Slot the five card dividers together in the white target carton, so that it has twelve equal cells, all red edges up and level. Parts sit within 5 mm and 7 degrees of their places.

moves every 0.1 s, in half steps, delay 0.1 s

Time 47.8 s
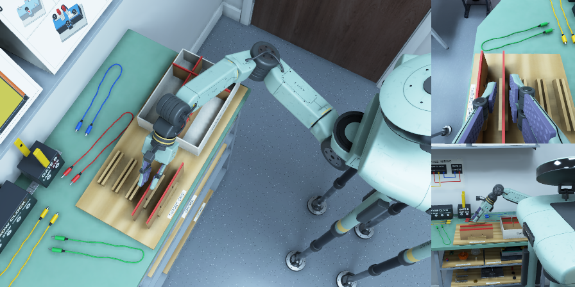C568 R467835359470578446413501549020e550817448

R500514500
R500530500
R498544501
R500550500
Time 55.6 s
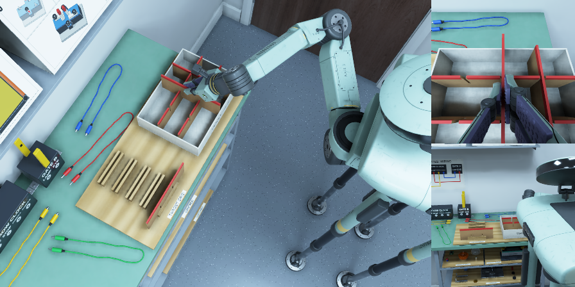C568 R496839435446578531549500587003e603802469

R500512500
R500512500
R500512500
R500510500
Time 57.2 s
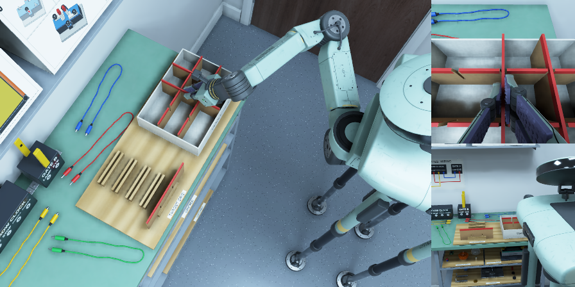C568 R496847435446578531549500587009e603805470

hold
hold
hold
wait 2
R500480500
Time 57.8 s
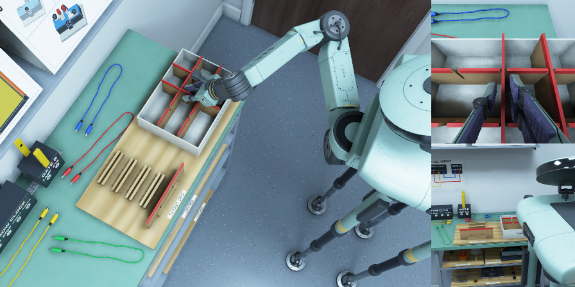C568 R496847435446578531549500587020e602805470

R500462500
R501444502
R499438498500498500500
R496442485500486500500
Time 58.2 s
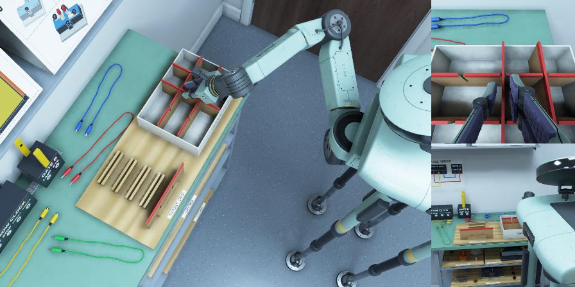C568 R496838436446578531549500587020e603801468

R492450466500472500500
R486466448500464500500
R482480433500460500500
R481492424500460500500
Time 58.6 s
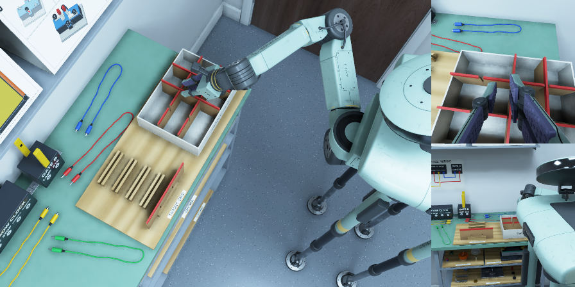C568 R494829428441578519531500595020e601801468

R481496422500460500500
R481502422500460500500
R482502423500458500500
R484502425499458498500
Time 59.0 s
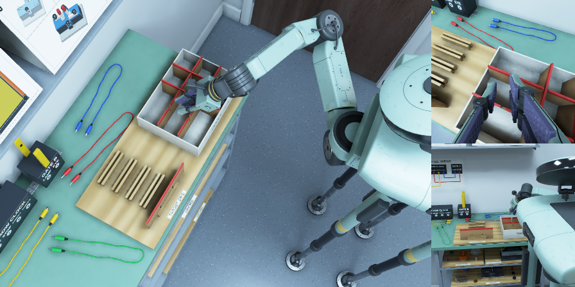C568 R490828412438578502503499600020e593804468

R482502423499460498500
R482504423500460500500
R482504423500460500500
R484502425500460500500
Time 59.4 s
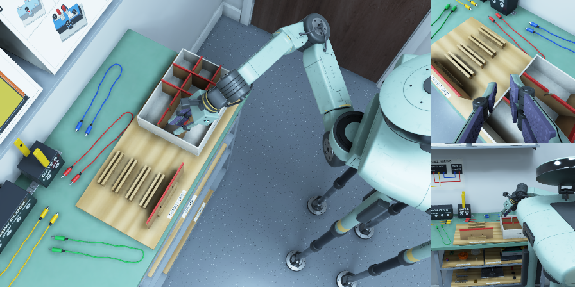C568 R487829395441579484473499596020e583807466

R484502425499460498500
R482502423499460498500
R482502423500460500500
R482502423498460501500
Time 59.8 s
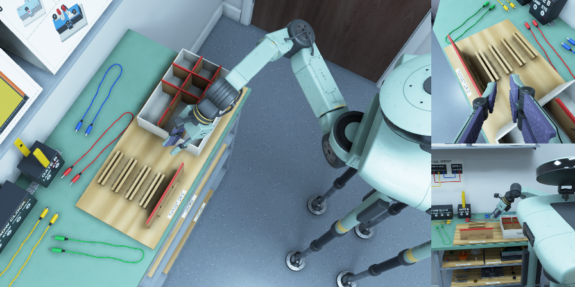C568 R483829380449580468447500585020e571810461

R485504426498460501500
R485506426500460500500
R485508426500460500500e436526461
R487512432500464500500
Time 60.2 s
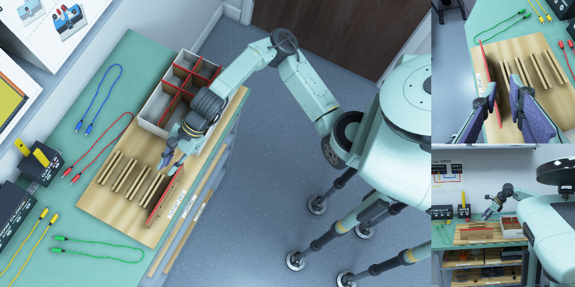C568 R480830364460580455425500566020e559814454

R489516446500470500500
R492518463500480500500
R496518478500488500500
R498512491
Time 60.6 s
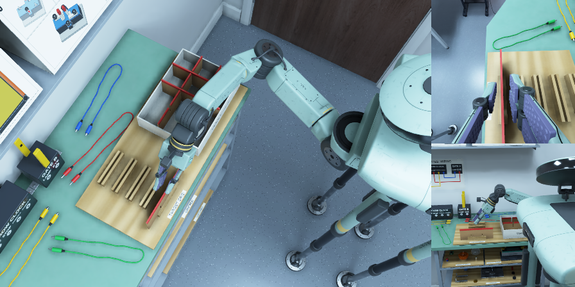C568 R478834354470580448414500550020e552818449

R499504498498498501500
hold
hold
R500514500
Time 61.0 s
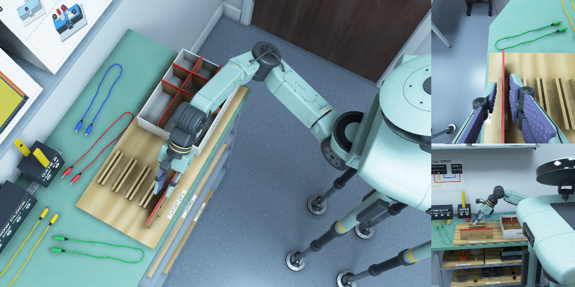C568 R478835353470579447413500549020e551819449

R500532500
R499546498
R500550500
R500542500
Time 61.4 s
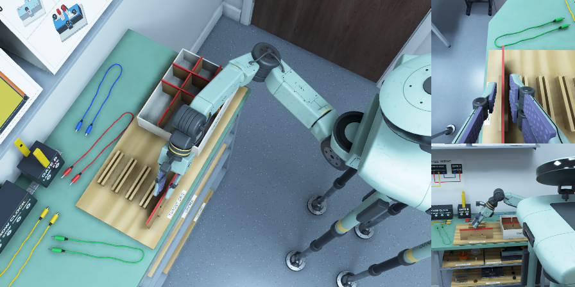C568 R478842353470579447413500549020e552823450

R500532500
R500516500
hold
hold
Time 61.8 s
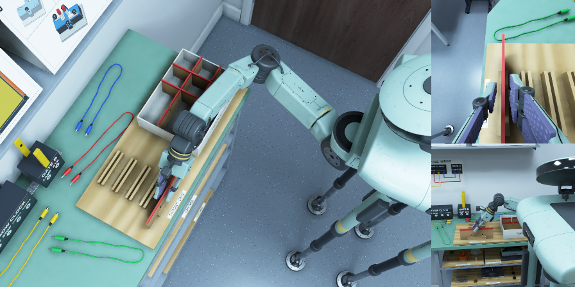C568 R478847353470579447413500549020e553825451

R500500500500500500480
hold
hold
hold
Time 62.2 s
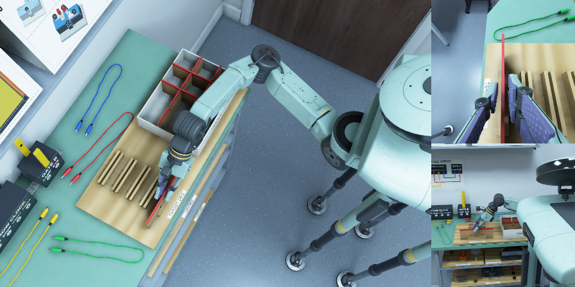C568 R478847353470579447413500549008e553825451

hold
hold
hold
hold
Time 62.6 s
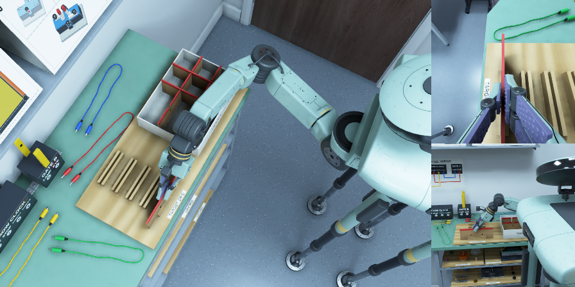C568 R478847353470579447413500549003e553825451

R500480500
R500456500
R500426500
R500408500
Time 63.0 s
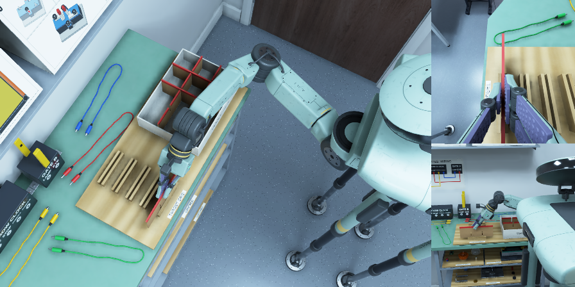C568 R478839353470579447413500549003e552821450

R501404504502506499500
R500412510502516499500
R502430523500526500500
R505450536500534500500
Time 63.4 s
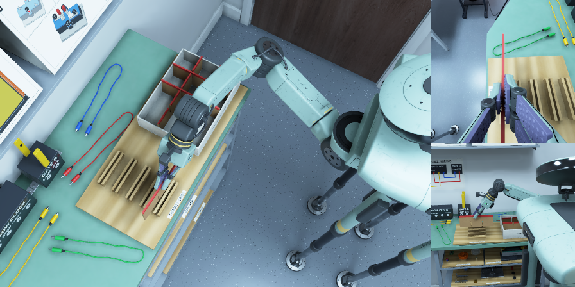C568 R478821355465580451418500558003e553809448

R506468551499538498500
R506482555499538498500
R506492561502538499500
R507496562502538499500e542482523
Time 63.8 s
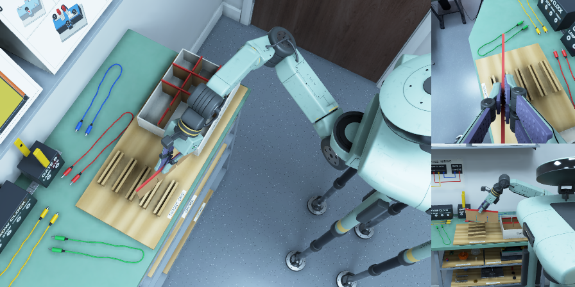C568 R479816367454580462437501578003e562802453

R508500561502538499500
R508502561500538497500
R507500562502540499500
R507500562502540499500
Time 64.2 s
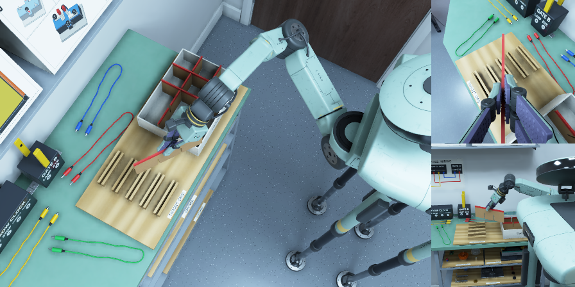C568 R481816379446581476461501592003e571798457

R510500563502540499500
R508500561499538498500
R510500563500538500500e529490508
R508502561502538499500e512508509
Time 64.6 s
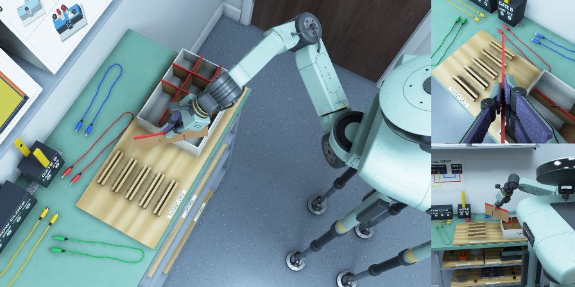C568 R483816392442581492488501599003e578794459

R508502561502540499500e510504507
R507502562500540497500
R508502561502538499500e517490502
R510504563502538499500e505508504
